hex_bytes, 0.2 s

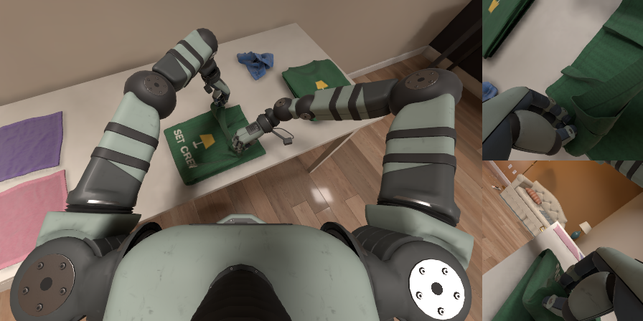R -7 544 280, -37 91 -17, -83 -41 -39, 2, tips 13 25 104, 17 40 105, 5 39 106, -10 38 102. L -96 547 491, -37 91 -18, -83 -41 -37, 0, tips 15 -38 102, 17 -51 104, 4 -49 105, -10 -47 102. Base. Head 0 66. Camera 1432, 0 91 40, 100 0 0

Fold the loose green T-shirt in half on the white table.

80272E8C97A4813807FFF8008008008008008008008008008008008007F47268AE7AB80180BFF0800800800800800800800800800800800800800800800800800
